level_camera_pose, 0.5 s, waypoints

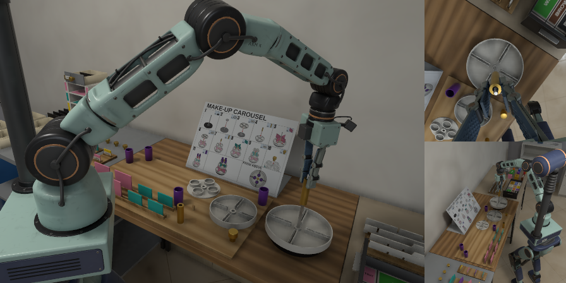R 295 426 733, 0 100 0, 26 0 -97, 21. Base. Camera 639, 2 40 91, 100 -5 0
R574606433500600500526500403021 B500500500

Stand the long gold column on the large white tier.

R574627433500600500526500403002
